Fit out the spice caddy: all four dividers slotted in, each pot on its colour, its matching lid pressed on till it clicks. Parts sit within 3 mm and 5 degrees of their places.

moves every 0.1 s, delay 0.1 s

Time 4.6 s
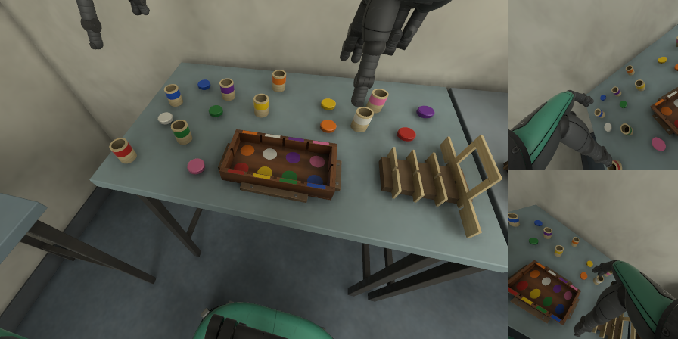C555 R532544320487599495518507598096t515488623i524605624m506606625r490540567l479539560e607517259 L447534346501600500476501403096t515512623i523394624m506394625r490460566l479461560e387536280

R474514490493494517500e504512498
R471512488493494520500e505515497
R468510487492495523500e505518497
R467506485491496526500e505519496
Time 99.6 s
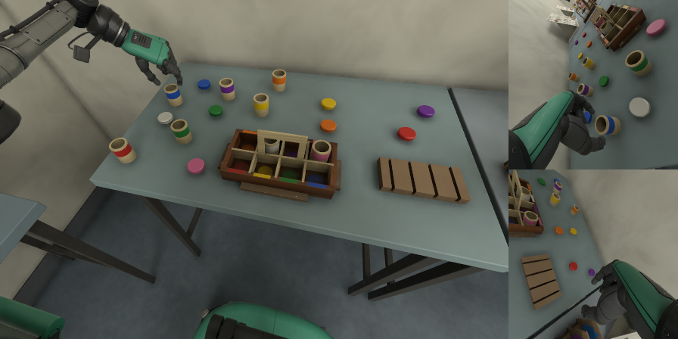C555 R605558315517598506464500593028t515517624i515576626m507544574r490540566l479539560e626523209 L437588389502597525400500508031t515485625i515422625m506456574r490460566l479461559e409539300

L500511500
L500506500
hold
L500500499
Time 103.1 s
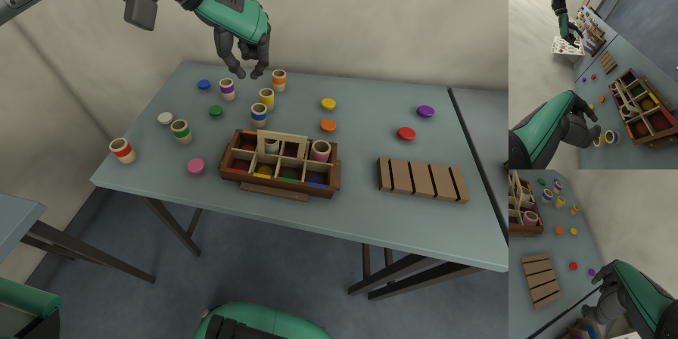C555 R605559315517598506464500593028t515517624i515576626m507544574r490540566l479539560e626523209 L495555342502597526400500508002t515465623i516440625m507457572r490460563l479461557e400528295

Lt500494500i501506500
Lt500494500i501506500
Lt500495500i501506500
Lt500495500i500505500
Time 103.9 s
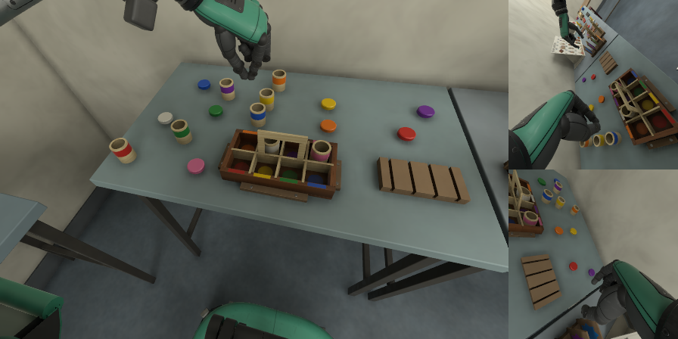C555 R605558315517598506464500593028t515517624i515576626m507544574r490540566l479539560e626523209 L495555343502597526400500508000t515459624i516448626m507456574r490460566l479461559e400528295

L503521517t500524500i498476500m500500501r500500501l500500501
L504527523t500522500i499477500
L504532527
L504535528
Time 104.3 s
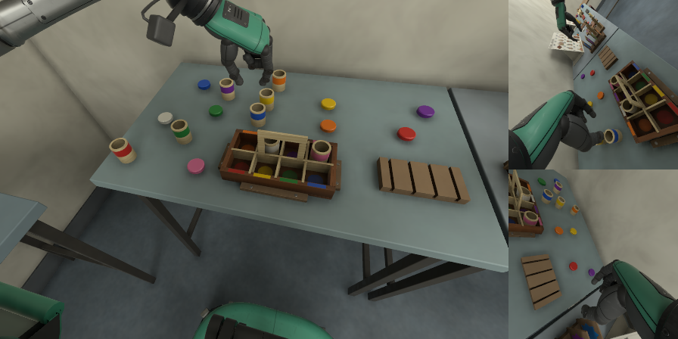C555 R605558315517598506464500593028t515517624i515576626m507544574r490540566l479539560e626523209 L497564350502597526400500508023t515479625i515427626m507456574r490460566l478461559e403532297

L504537527i500499500
L504536525e515511508
L503531519e511509505
L502525511e507508503
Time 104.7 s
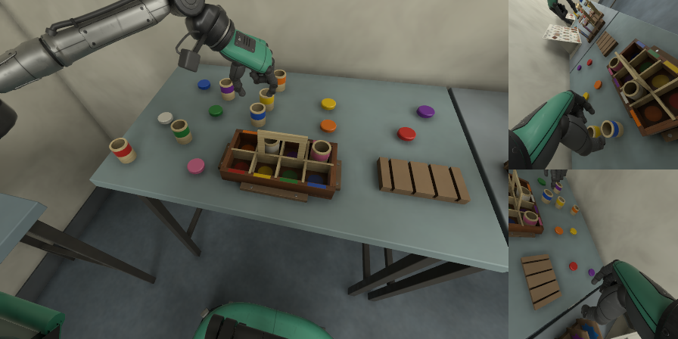C555 R605558315517598506464500593028t515517624i515576626m507544574r490540566l479539560e626523209 L499580362502597525400500508030t515484624i515422626m507456574r490460566l478461560e410537301

L501515505
L500506501
hold
hold
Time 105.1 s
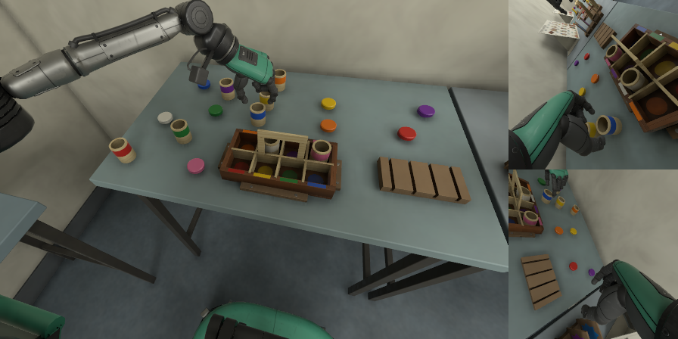C555 R605558315517598506464500593028t515517624i515576626m507544574r490540566l479539560e626523209 L499587365502597526400500508030t515484624i515422626m507456574r490460566l478461560e412540302

hold
L499502499
L499505498
L499510498
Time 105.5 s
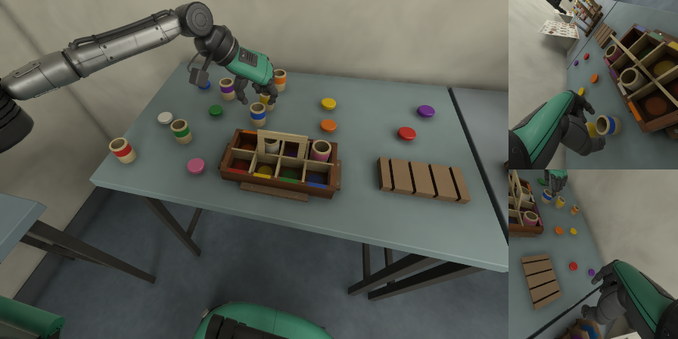C555 R605558315517598506464500593028t515517624i515576626m507544574r490540566l479539560e626523209 L499588365502597526400500508030t515484624i515422626m507456574r490460566l478461560e412540302

L499513499
L500510500
L500505500
L500502500
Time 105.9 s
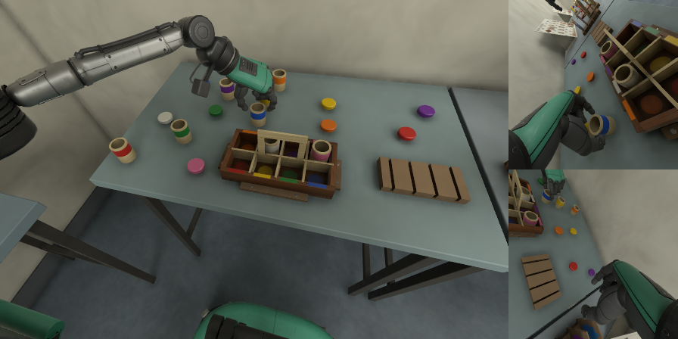C555 R605558315517598506464500593028t515517624i515576626m507544574r490540566l479539560e626523209 L499592364502597526400500508030t515484624i515422626m507456574r490460566l478461560e412542301

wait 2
Lt500497500i500503500
Lt500495500i500505500
Lt500495500i500505500
Lt500496500i500506500
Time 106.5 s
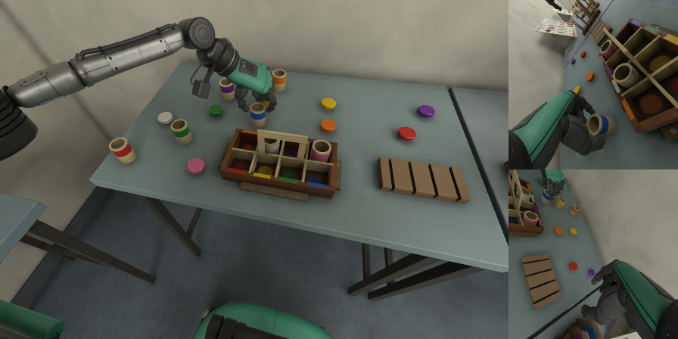C555 R605558315517598506464500593028t515517624i515576626m507544574r490540566l479539560e626523209 L499593364502597526400500508027t515482624i515425626m507456574r490460566l478461560e412542301

Lt500496500i500506500
Lt500499500i500502500
Lt501494499i501506498m500500499r500500499l500500499
Lt501488498i501511497m500500497r500500497l501500497
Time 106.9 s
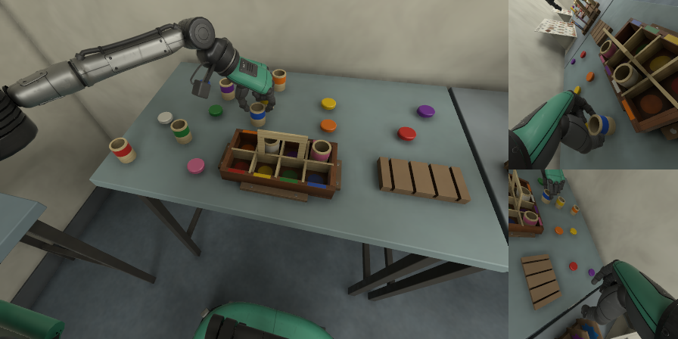C555 R605558315517598506464500593028t515517624i515576626m507544574r490540566l479539560e626523209 L499593364502597526400500508023t515480625i515428626m507456574r490460566l478461560e412542301

Lt501486497i502514496
Lm500500497r500500497
Lt501486497i502514497m500500497r500500497l501500498
Li501514497m500500497l500500498
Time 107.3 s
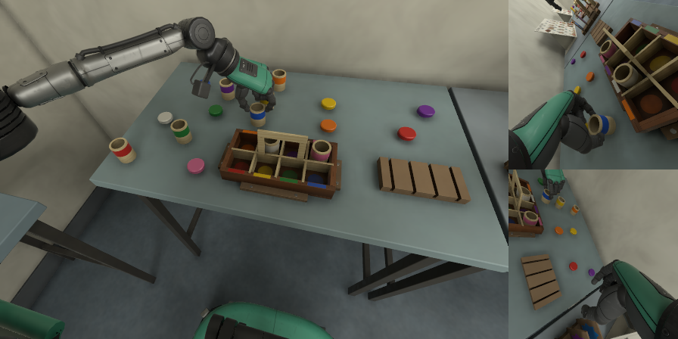C555 R605558315517598506464500593028t515517624i515576626m507544574r490540566l479539560e626523209 L499593364502597526400500508021t515479624i516430625m507456571r490460563l479461557e412542301

Lm500500497r500500497l500500498
Lm500500497r500500497l500500498
hold
L500498499t500486497m500500497r500499497l500499498
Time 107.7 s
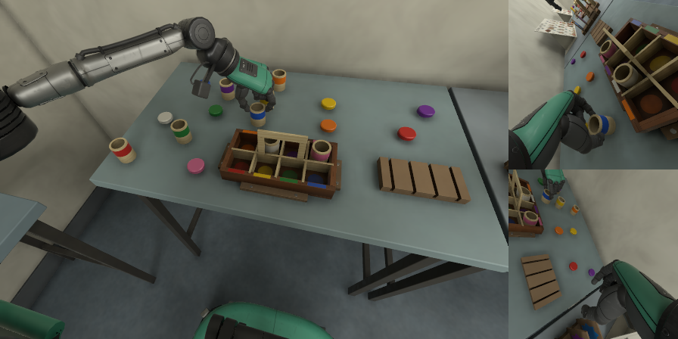C555 R605558315517598506464500593028t515517624i515576626m507544574r490540566l479539560e626523209 L499593364502597526400500508021t515478624i515429625m507456567r491460559l479461554e412542301

L500494499
L501487497
L505479491m500499498r499499499l500499499
L509472485
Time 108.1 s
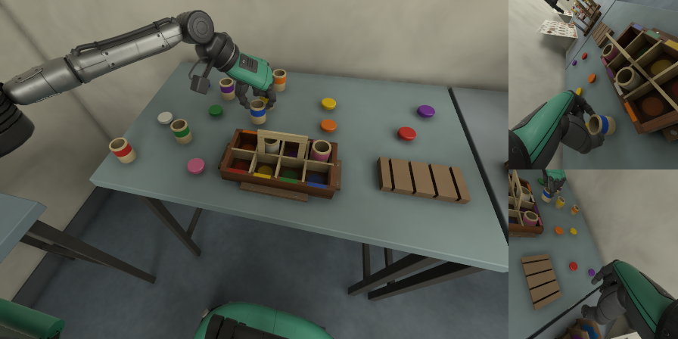C555 R605558315517598506464500593028t515517624i515576626m507544574r490540566l479539560e626523209 L499589363502597526400500508021t515478624i515429625m507456564r491459557l479460552e411541301

L514465477
L519462470r500499499l500499499e498483501
L521462467e501482502
L522465464e502484502
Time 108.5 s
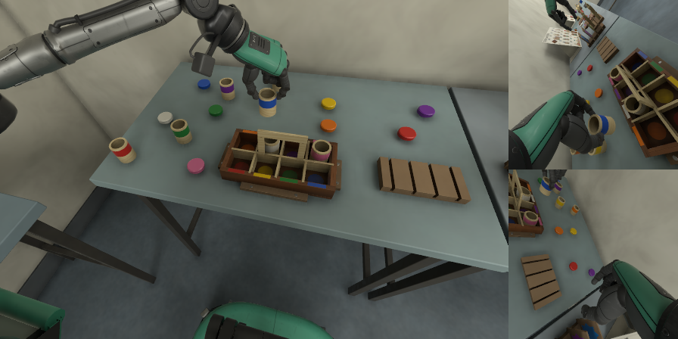C555 R605558315517598506464500593028t515517624i515576626m507544574r490540566l479539560e626523209 L506574352502596526400500508021t515478624i515429625m507455563r490458556l478458551e410536301

L523469462
L525473460
L526478458499499500500
L527486457
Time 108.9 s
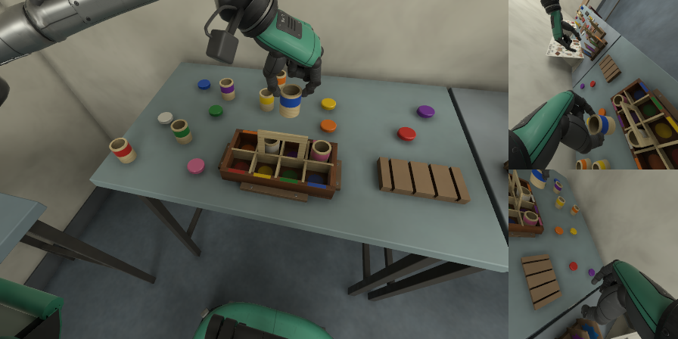C555 R605558315517598506464500593028t515517624i515576626m507544574r490540566l479539560e626523209 L516561336502597526400500507021t515478624i515429625m507455563r490458556l478458551e412530303

L526502458500500500500
L523518461
L517535472e510509504
L511545483e505514502
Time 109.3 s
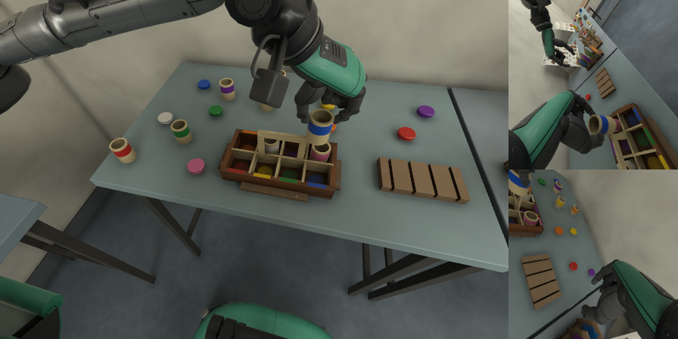C555 R605558315517598506464500593028t515517624i515576626m507544574r490540566l479539560e626523209 L527564318501597526400499507021t515478624i515429625m507455563r490458556l478458551e419528306

L505541491
L501531496
L500518499
L499508500
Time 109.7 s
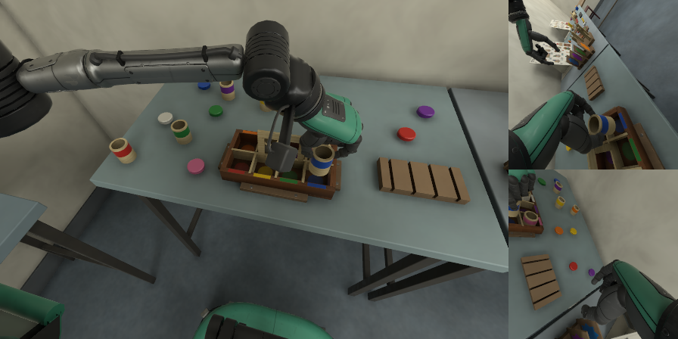C555 R605559315517598506464500593028t515517624i515576626m507544574r490540566l479539560e626523209 L529581315501597526400500507021t515478624i515429625m507455563r490458556l478458551e420534306

hold
hold
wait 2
L501504500
L502510500
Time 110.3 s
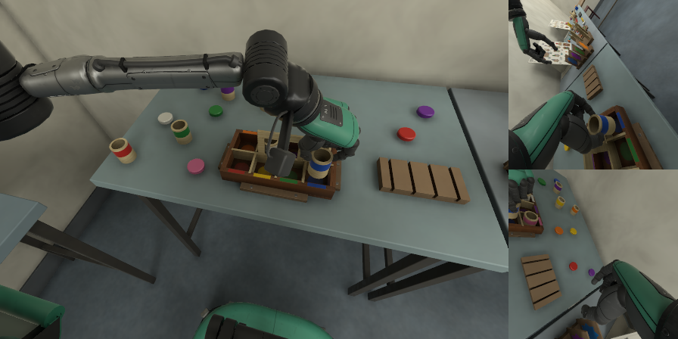C555 R605559315517598506464500593028t515517624i515576626m507544574r490540566l479539560e626523209 L529582315502597526400500507021t515478624i515429625m507455563r490458556l478458551e420536306

L502514500
L501515500
L500514500
L500513499
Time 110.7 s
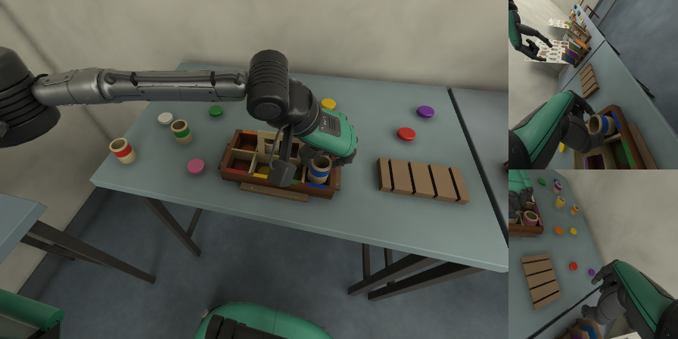C555 R605559315517598506464500593028t515517624i515576626m507544574r490540566l479539560e626523209 L530588315501597526400500507021t515478624i515429625m507455563r490458556l478458551e421538306

L500509499
L500504500
L500502500
Lt499486497r500499500
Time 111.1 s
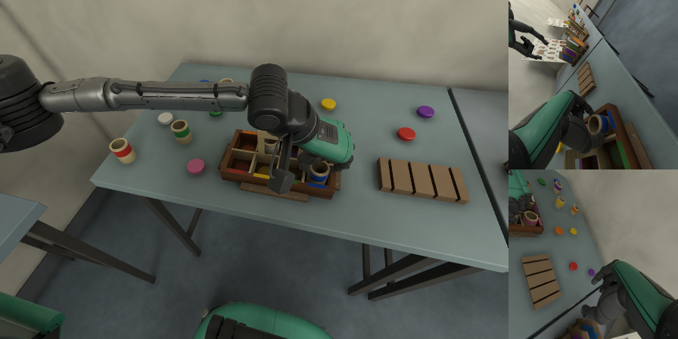C555 R605559315517598506464500593028t515517624i515576626m507544574r490540566l479539560e626523209 L530591315502597526400500507021t515478624i515429625m507455563r490458556l478458551e421540306

hold
hold
Lt500493499i501507499
Lt501500500i500501500r500501500
